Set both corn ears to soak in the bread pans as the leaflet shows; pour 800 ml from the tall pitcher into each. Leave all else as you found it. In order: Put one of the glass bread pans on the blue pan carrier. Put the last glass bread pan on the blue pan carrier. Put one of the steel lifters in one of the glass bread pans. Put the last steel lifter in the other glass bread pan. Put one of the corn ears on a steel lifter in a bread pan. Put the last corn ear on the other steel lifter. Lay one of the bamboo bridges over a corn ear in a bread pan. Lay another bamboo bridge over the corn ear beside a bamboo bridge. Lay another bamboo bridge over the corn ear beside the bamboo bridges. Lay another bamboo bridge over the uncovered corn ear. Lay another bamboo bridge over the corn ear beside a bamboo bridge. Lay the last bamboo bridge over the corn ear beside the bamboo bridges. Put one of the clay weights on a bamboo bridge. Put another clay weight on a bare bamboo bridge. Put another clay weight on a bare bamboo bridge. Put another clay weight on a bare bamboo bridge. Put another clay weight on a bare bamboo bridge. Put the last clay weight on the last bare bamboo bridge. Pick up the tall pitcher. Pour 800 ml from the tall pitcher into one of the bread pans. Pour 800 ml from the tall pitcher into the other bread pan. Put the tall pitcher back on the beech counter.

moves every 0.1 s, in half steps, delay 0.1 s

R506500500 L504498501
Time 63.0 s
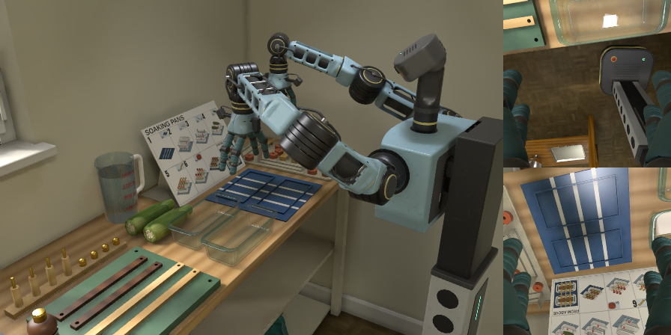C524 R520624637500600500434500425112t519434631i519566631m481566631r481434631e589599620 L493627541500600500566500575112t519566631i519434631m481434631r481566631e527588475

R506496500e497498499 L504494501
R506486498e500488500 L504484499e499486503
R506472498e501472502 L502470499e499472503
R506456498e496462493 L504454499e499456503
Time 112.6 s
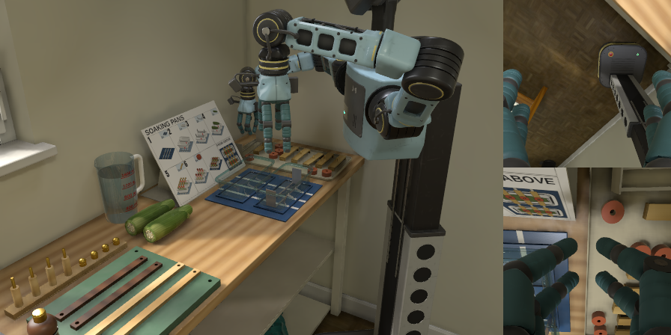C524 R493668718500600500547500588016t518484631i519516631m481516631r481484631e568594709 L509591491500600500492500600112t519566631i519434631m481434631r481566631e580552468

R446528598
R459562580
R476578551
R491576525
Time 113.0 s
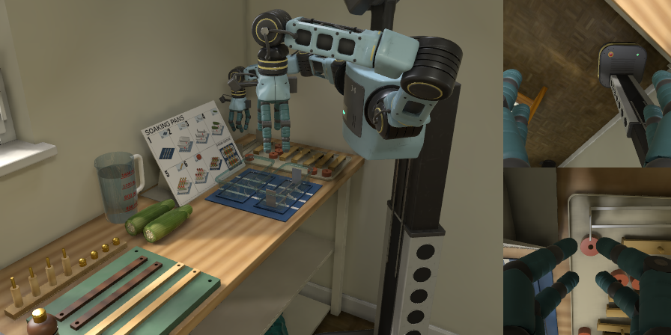C524 R484673733500600499547501588016t518484631i519516631m481516631r481484631e554598705 L509591491500600500492500600112t519566631i519434631m481434631r481566631e580552468

R500552509
hold
R503508499
hold
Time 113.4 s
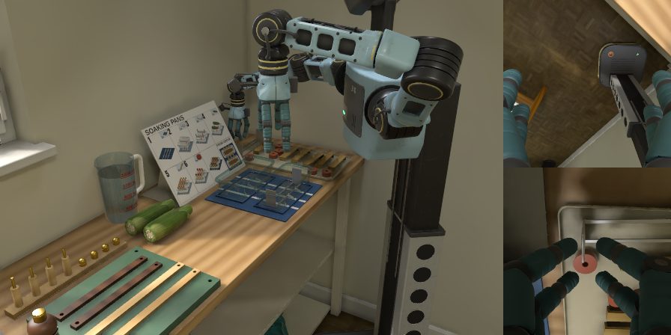C524 R483681736500600500547500588016t518484631i519516631m481516631r481484631e548602703 L509591491500600500492500600112t519566631i519434631m481434631r481566631e580552468

hold
hold
R501512498
R501526498
R501534498
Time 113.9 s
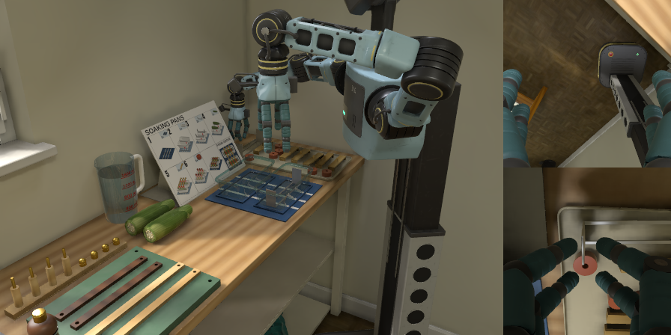C524 R483683736500600500547500588016t518484631i519516631m481516631r481484631e548602703 L509591491500600500492500600112t519566631i519434631m481434631r481566631e580552468

R501534498
R503530499
R504528498
hold
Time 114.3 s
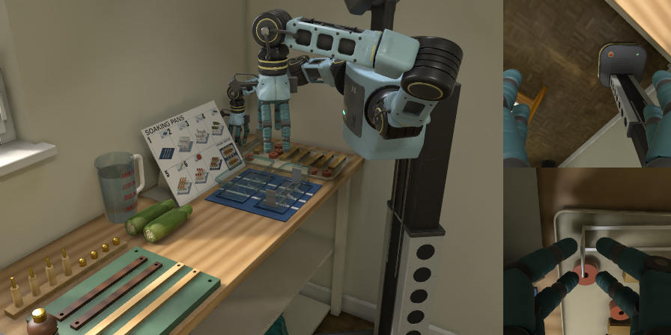C524 R483689736500600500547500588016t518484631i519516631m481516631r481484631e546605701 L509591491500600500492500600112t519566631i519434631m481434631r481566631e580552468

hold
R501502498
Rt500505500i500495500m500496500r500505500
hold
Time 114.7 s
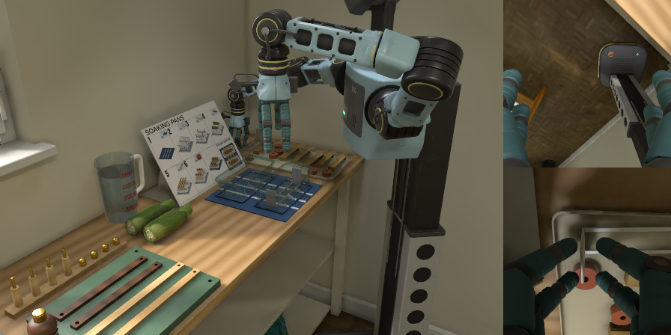C524 R483691735500600500547500588015t518484631i519516631m481516631r481484631e545606700 L509591491500600500492500600112t519566631i519434631m481434631r481566631e580552468

Rt500505500i500495500m500496500r500505500
Rt500505500i500495500m500496500r500505500
Rt500505500i500495500m500496500r500505500
Rt500506500i500495500m500496500r500505500
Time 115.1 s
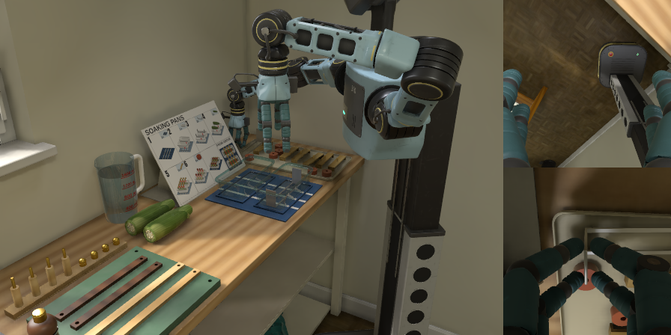C524 R483691735500600500547500588003t518490631i519510631m481511631r481490631e545606700 L509591491500600500492500600112t519566631i519434631m481434631r481566631e580552468

Rt500500499i500495500m500496500r500501500
Rt500499499i500500499m500496500
Rt500503499i500497499m500499500r500502499
R503498499t500514494i500483491m500486492r500518491
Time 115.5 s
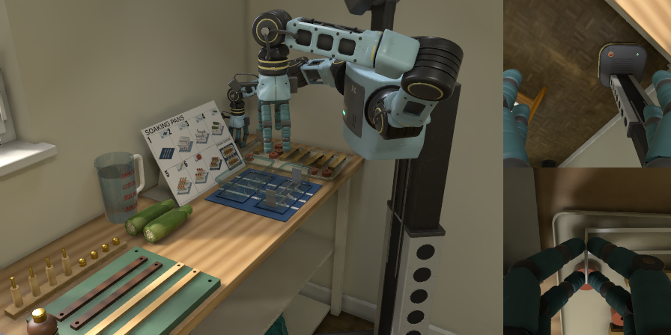C524 R483691735500600500547500588001t518491631i519508632m481508631r481491632e545606700 L509591491500600500492500600112t519566631i519434631m481434631r481566631e580552468

Rt500523488i500470481m500473482r500532480
Rt500528482i500462470m500464472r500539470
Rm500465473r500537471
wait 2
R503472499
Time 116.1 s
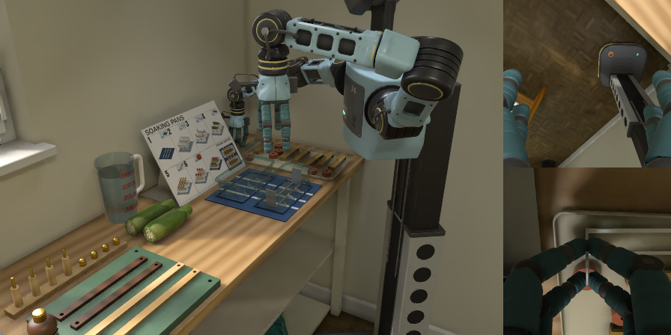C524 R483691735500600500547500588000t518494630i519506631m481506630r481494631e545606700 L509591491500600500492500600112t519566631i519434631m481434631r481566631e580552468

R503444499t500524485i500465474m500468476r500534475
R501408498t500519489i500471481m500474483r500527482
R502386497t500519490
R503370490t500520489i500469479m500472481r500529481
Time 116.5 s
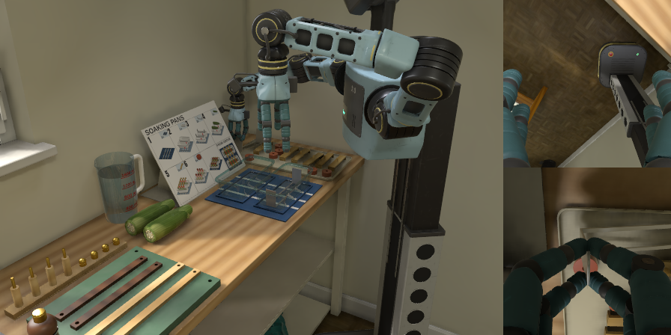C524 R483681736499600500547500589000t518494630i519507631m481507630r481494630e548603702 L509591492500600500492500600112t519566631i519434631m481434631r481566631e580552468

R507366479t500522487i500466475m500468477r500531478
R512378454499502497500t500524485i500463471m500465473r500534474
R518396428t500525484i500461469m500464471r500535472
R522428400
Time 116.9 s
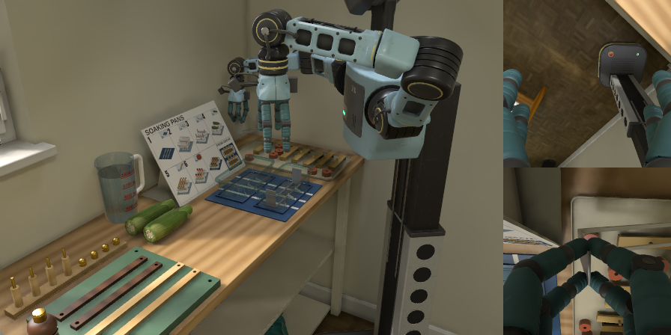C524 R484660731499600500547500588000t518495630i519507631m481507631r481495630e555596706 L509591491500600500492500600112t519566631i519434631m481434631r481566631e580552468

R526458381r500535473
R526480370500502500500
R524492364
R519496361498502499500
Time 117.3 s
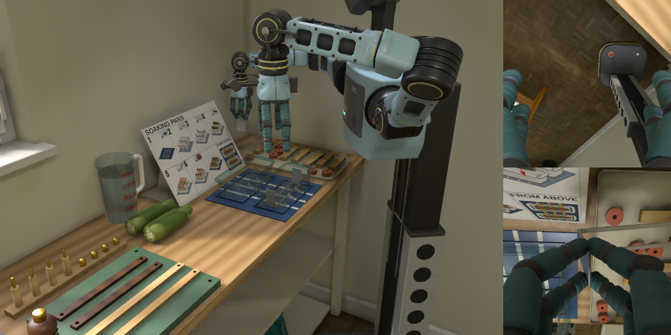C524 R487653712499600501548500588000t519495630i519507631m481507630r481495630e564594708 L509591491500600500492500600112t519566631i519434631m481434631r481566631e580552468

R514498358
R508500360497502498500
R504500360498502499500
R498500358498504499500
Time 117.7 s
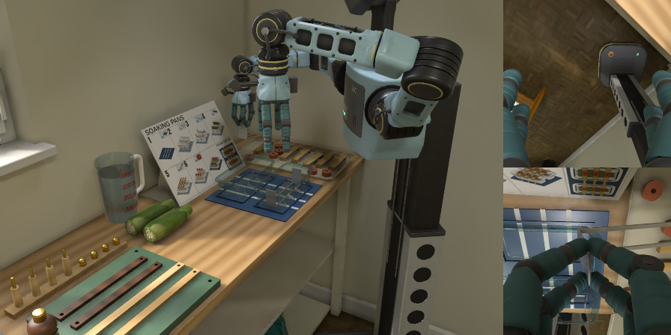C524 R489653689500600500549500587000t519495630i519507631m481507630r481495630e564594708 L509591491500600500492500600112t519566631i519434631m481434631r481566631e580552468

R492500360e436502482 Le500500500
R487500361
R479498364498502499500
R470498368t500524485i500461468m500463470
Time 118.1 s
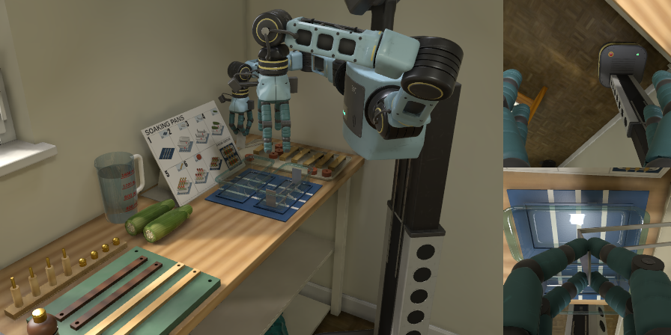C524 R487653666500600500550500587000t519495630i519507631m481507630r481495630e555594706 L509591491500600500492500600112t519566631i519434631m481434631r481566631e580552468

R464498374498502499500
R465498392500502500500
R471498414500502500500
R482498446
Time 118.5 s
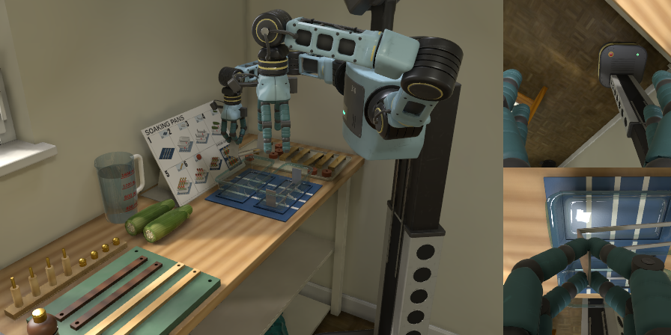C524 R481653646501600500551500586000t519495630i519507631m481507630r481495630e539595698 L509591491500600500492500600112t519566631i519434631m481434631r481566631e580552468

hold
hold
hold
hold
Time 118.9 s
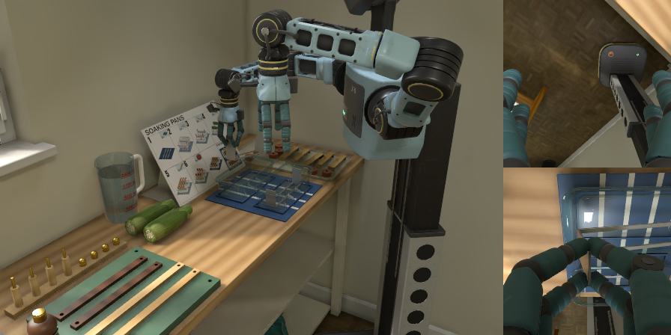C524 R479653641500600500552500586000t519495630i519507631m481507630r481495630e534596695 L509591491500600500492500600112t519566631i519434631m481434631r481566631e580552468

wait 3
R502498501
hold
hold
R502522501t500524486i500461467m500463469r500534474
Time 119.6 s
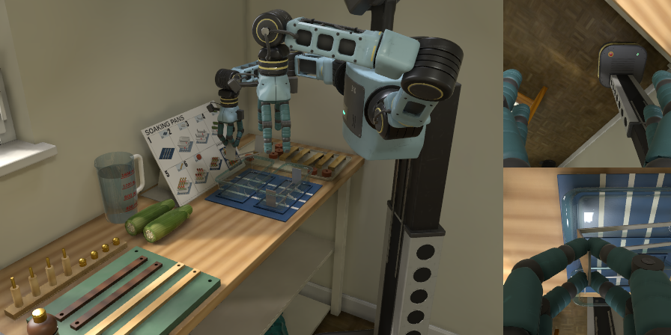C524 R479653641500600500551500586000t519495630i519507631m481507630r481495630e534596695 L509591491500600500492500600112t519566631i519434631m481434631r481566631e580552468

R501546498
R501570498e494516494
R503584499e494518494
R502590501
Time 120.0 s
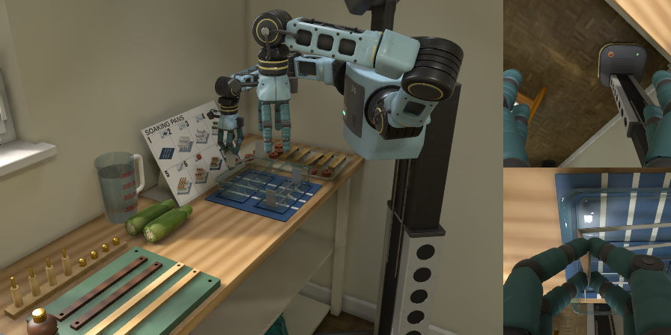C524 R479661641500600500552500586000t519495630i519507631m481507630r481495630e534598694 L509591491500600500492500600112t519566631i519434631m481434631r481566631e580552468

R503592499
R503588499
R504580498
R501564498498500503500
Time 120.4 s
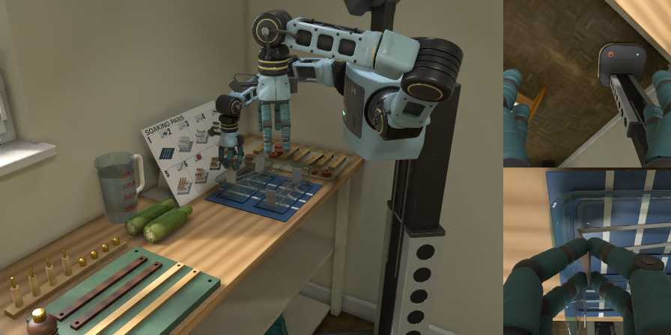C524 R479676641501600500552500586000t519495630i519507631m481507630r481495630e532602693 L509591491500600500492500600112t519566631i519434631m481434631r481566631e580553468

R501548498493500505500
R502534501485500510500
R503526502479500513500
R505520503474500517500
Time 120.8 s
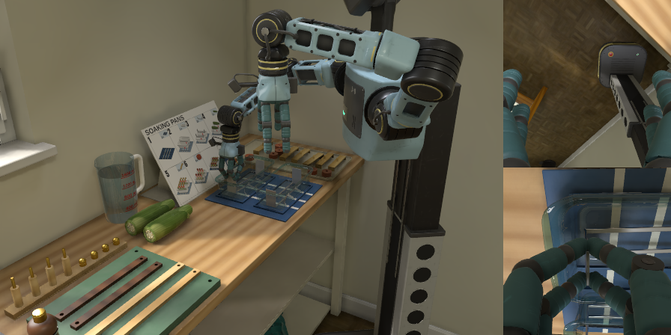C524 R479685641497600495551506586000t519494630i519506631m481506630r481494630e533605692 L509591491500600500492500600112t519566631i519434631m481434631r481566631e580553468

R504518505472500516500
R504514505475500516500
R502512504479500513500t499525485i500463469r501536473
R503506502485500510500t499523486i501465473m501467474r501534476
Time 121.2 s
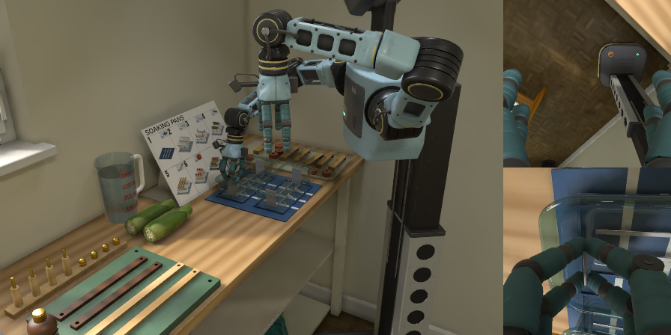C524 R479688641488597480550523584000t519494631i519505630m481505629r481493631e539606697 L509591491500600500492500600112t519566631i519434631m481434631r481566631e580553468

Rt499518490i501472481m501474482r501527483
Ri501472481
Ri501472481r501528482
R502498501497500501500r501528482
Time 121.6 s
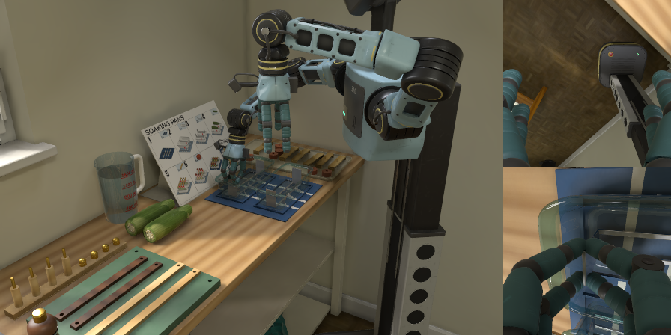C524 R479689641485596476549528582000t518493631i519505630m481505629r481493631e542606699 L509591491500600500492500600112t519566631i519434631m481434631r481566631e580552468

hold
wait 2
R501500498t500510496i500485493m500486493r500515493
Rt500501500i500501500m500501500r500501500
Rt500498500i500502500m500502500r500498500
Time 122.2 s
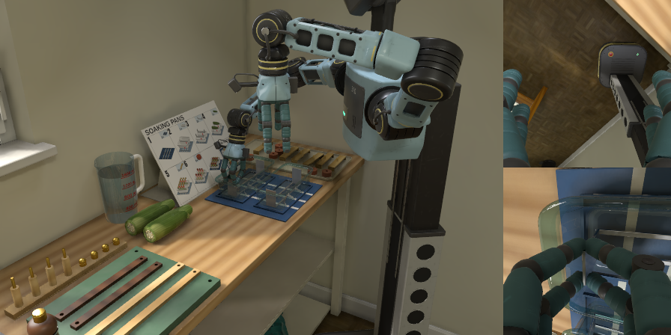C524 R479688641485596475549529582000t518493631i519505630m481505629r481492631e542606699 L509591491500600500492500600112t519566631i519434631m481434631r481566631e580552468

Rt500496500i500504500m500504500r500496500
Rt500494499i500506500m500506500r500494499
Rt500495499i500507500m500507501
Ri500505500m500504501
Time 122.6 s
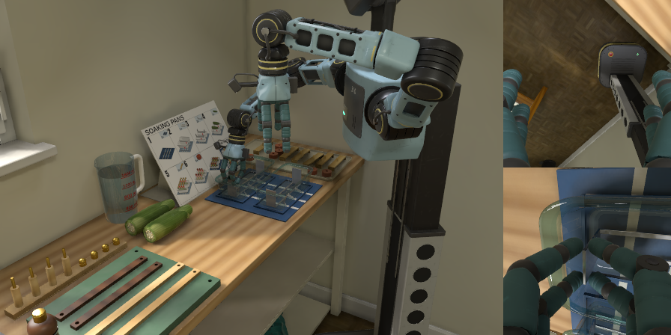C524 R479689641485596475549529582005t518488632i519510631m481510630r481488632e542606699 L509591491500600500492500600112t519566631i519434631m481434631r481566631e580552468

Ri500502500r500499500
R503492502
R505480503
R505464503m500501501
